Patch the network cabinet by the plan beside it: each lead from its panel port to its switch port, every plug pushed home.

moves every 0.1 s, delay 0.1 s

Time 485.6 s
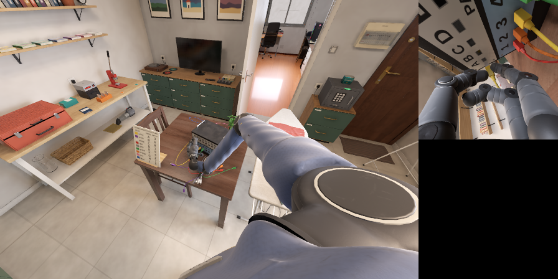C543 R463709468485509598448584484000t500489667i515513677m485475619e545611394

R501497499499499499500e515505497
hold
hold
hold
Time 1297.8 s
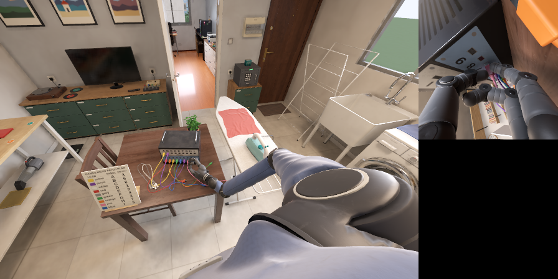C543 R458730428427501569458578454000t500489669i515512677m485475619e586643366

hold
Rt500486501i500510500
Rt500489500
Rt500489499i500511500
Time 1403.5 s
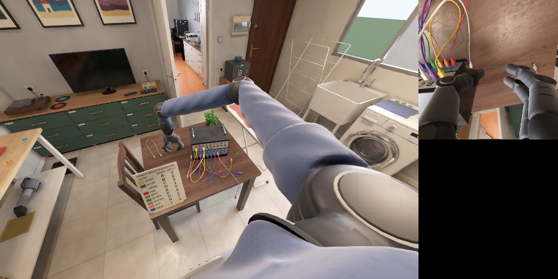C543 R437699433502598517400502503042t500476677i515541678m485542678e534572404

Rt500475502i500481496m500481496
Rt500475500i500481495m500481495
Rt500475499i500482494m500482494
Rt500477497i500483493m500483493
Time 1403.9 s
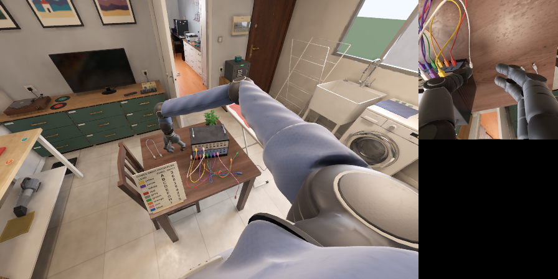C543 R437699433502598517400502503052t500446679i515521675m485521675e534572404

Rt500482498i500483492m500483492
Rt500486498i500484491m500484491
Rt500491499i500485490m500485490
Rt500492499i500485490m500485490
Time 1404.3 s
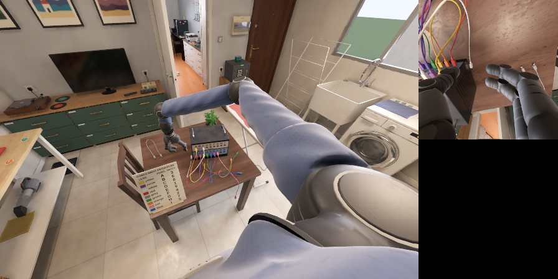C543 R437699433502598517400502503054t500423677i515500665m485500665e534572404

Rt500494499i500486489m500486489
R500499498i500487489m500487489
R501505499t500498500i500488488m500488488
R503512499t500501501i500489488m500489488
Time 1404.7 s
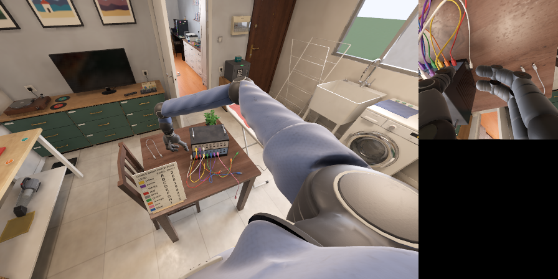C543 R437699432502598517400502503044t500417676i515483652m485484652e534573404

R506521500t500503500i500492489m500492489
R507527501i500495491m500495491
R508532500t500502500i500498493m500498493
R508531500i500499494m500499494e499517497
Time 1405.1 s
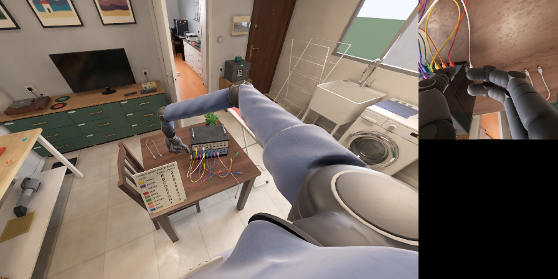C543 R440709433503598517400502503032t500420676i515474639m485474639e535580403

R508530500i500500494m500499494
R506526500i500500494m500500494
R505523500t500502500i500500494m500500494
R504520500i500500494m500500494
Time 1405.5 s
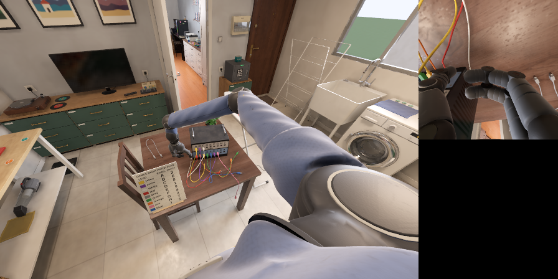C543 R443722434503598517400502504031t500420677i515473631m485473631e534586402

R504518500i500500494m500500494
R503518500t500499500i500501494m500501494
R503516500t500499500i500501494m500501494
R502513500t500501500i500501494m500501494
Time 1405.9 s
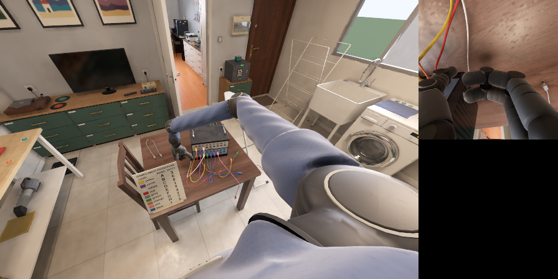C543 R445730434503598517400502504030t500421677i515474624m485474624e534590400

R501508500
R500504498
R500500498t500502500
R500500498
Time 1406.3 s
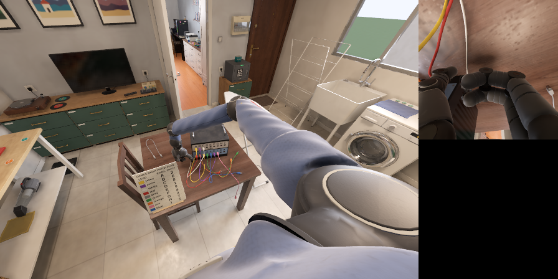C543 R445734435502598517400502503030t500422677i515475619m485475619e534592400

R500499499
R500499499
hold
hold
R500506499e494504498
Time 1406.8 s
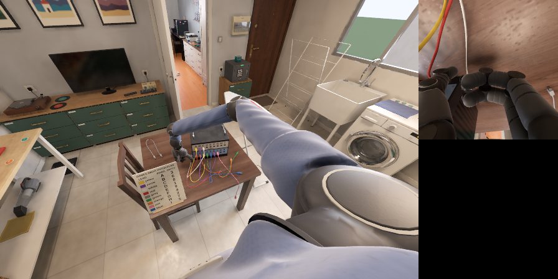C543 R445735435502598517400502503028t500424677i515475619m485475619e534592400

R500513499e491507497
R500513499
R500510499
R500508499
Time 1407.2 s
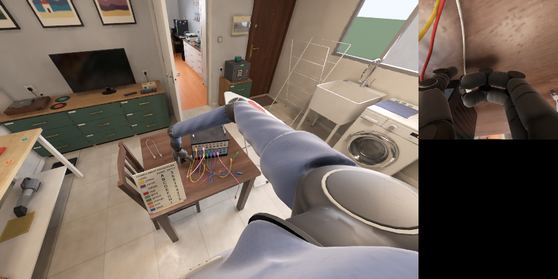C543 R445740435503598517400502503028t500424677i515475619m485475619e532595399

R500508499
R500504499
R500500498
Rt500501499
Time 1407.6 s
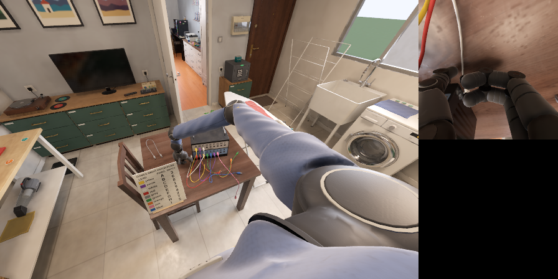C543 R445743435503598517400502503029t500424677i515475619m485475619e531597398

Rt500499498
Rt500496497
R500499499t500502499
R500500499t500503501
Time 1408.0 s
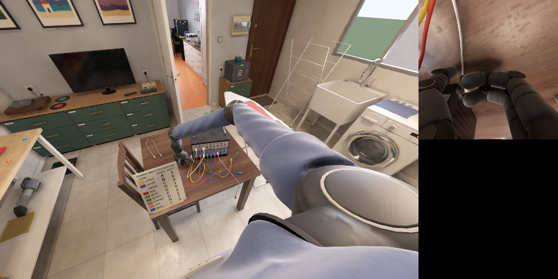C543 R445743435502598517400502503030t500422674i515475619m485475619e531597398

Rt500503502
Rt500503501
Rt500507501
Rt500505500
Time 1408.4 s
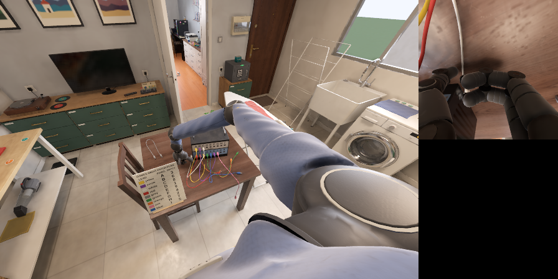C543 R446743435503598517400503503025t500427675i515475619m485475619e531597398

Rt500504500
R499501498t500502499
hold
R499501498
Rt500503499
Rt500505500
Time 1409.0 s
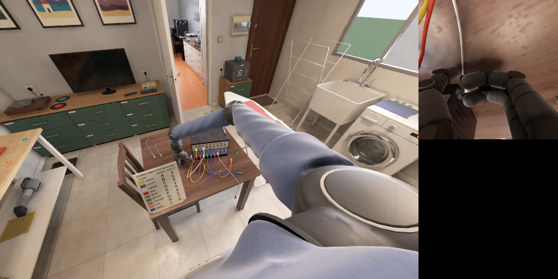C543 R445743435503598517400503503026t500426673i515475619m485475619e530597398

Rt500508501
Rt500511502
R496500499t500513502
R493500500t500513502
R488501501t500510502
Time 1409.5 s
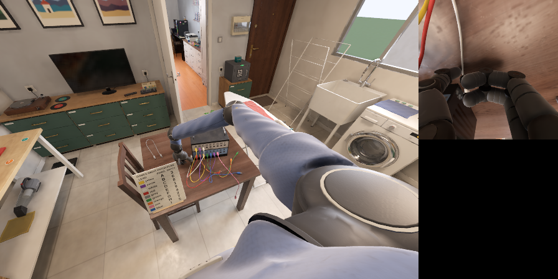C543 R444743435504598517400503503018t500434675i515475619m485475619e528597398

R484501502t500506501
R480501503t500501501
R478501504t500497500
R478501504t500493499
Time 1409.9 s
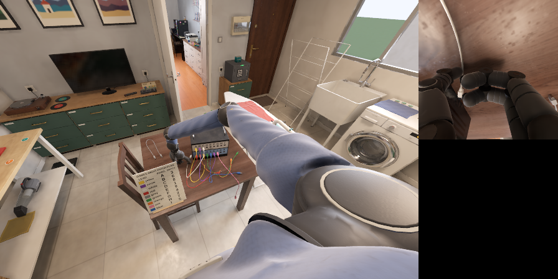C543 R437743437504598517400504504020t500432675i515475619m485475619e521598397

R477501503t500493498
R477500503t500495498
R477499503t500501499
R478499504t500507501
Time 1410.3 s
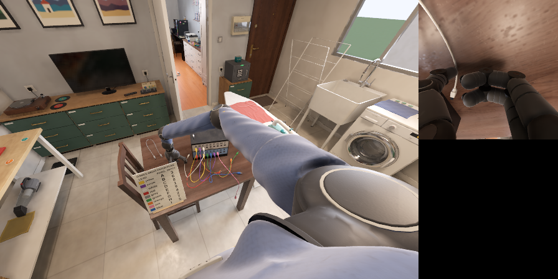C543 R428744439503598517400503504029t500423672i515475619m485475619e512600394

R477499504t500513502e473503491
R477499503t500517503
R477499503t500520504
R478500502t500517503
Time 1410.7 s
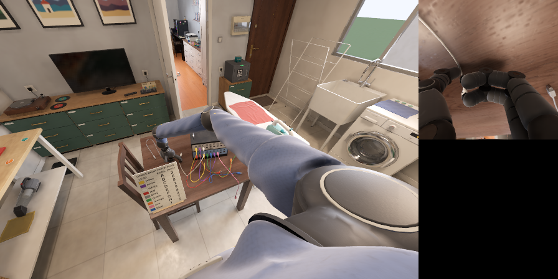C543 R419743441504598517400503503018t500434675i515475619m485475619e501601391

R477501503t500511502
R479503502t500502501
R481503501t500492499
R486503500t500486497
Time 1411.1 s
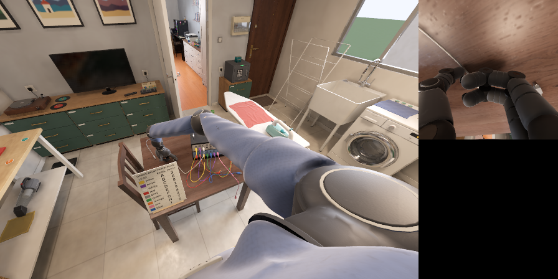C543 R410743443504598517400504503018t500434676i515475619m485475619e490602386

R492502500t500485495
Rt500488495
Rt500495497
R501498499500500501500t500503502
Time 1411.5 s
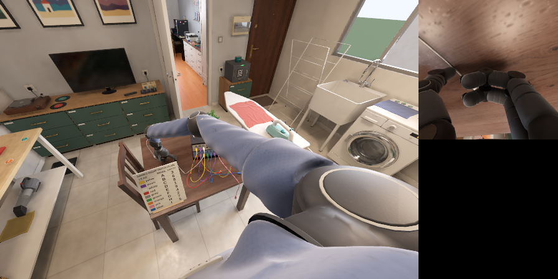C543 R408744443503598517400502503033t500419670i515475619m485475619e490603384

Rt500506504
R499498498t500506505
Rt500509505
R499500499t500515505
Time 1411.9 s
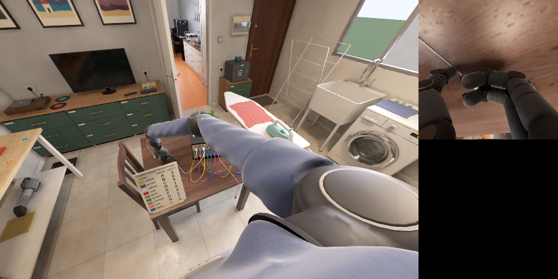C543 R408743443503598517400503503030t500422675i515475619m485475619e489603384

R498500500t500519504
R496501502t500516503
R494501505t500509501
R493502508t500501499
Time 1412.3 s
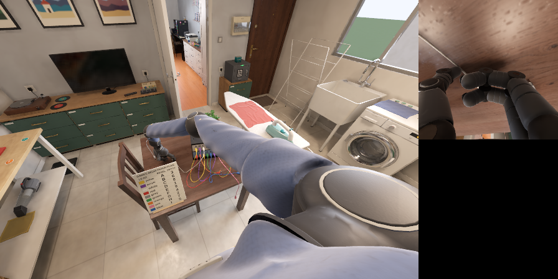C543 R407743445504598517400504504020t500432677i515475619m485475619e485603383

R491502510t500493497
R492502510t500489495
R493501509t500490495
R496499507t500492495
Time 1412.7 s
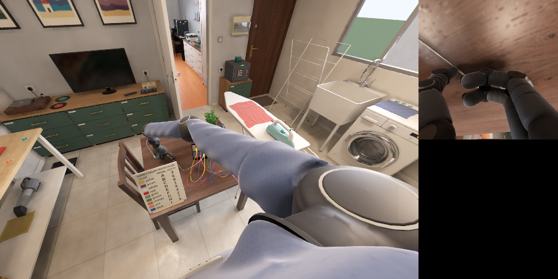C543 R404744449504599517400503504031t500421672i515475619m485475619e477605377

R497498504t500501499
Rt500506503
Rt500507505
Rt500509505
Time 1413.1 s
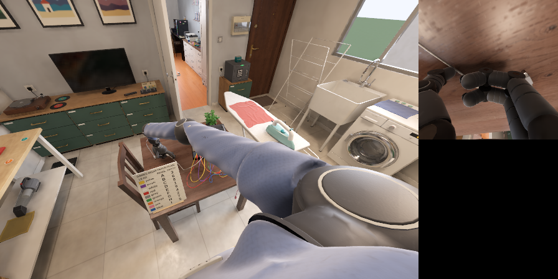C543 R403743451503598517400502503031t500422673i515475619m485475619e475606375

Rt500515505
Rt500520505
R500498499t500520504
R502496499t500514502
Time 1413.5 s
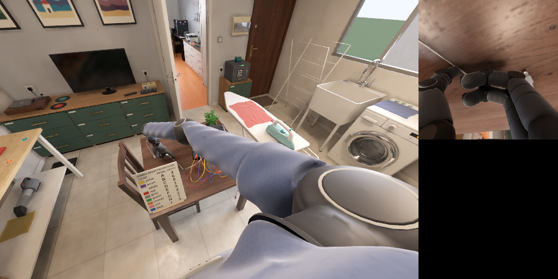C543 R403742452504598517400504503019t500433678i515475619m485475619e474606375

R503489500t500504499
R503480500t500490496
R502472499t500487497
R501470497
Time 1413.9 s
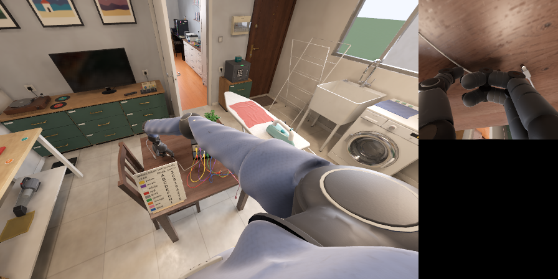C544 R404736451503598518400502503021t500431675i515475619m485475619e483600382

R500476497
R500487498t500498501
R500495498t500498501e491499496
hold
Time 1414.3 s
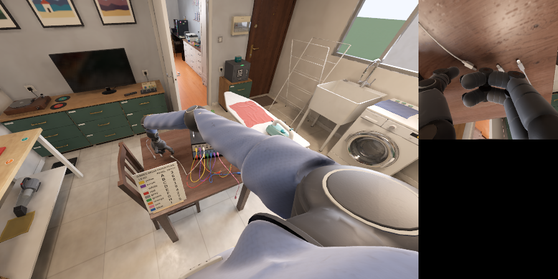C543 R404730451503598518400502503026t500426676i515475619m485475619e485595385

Rt500499500
hold
hold
hold
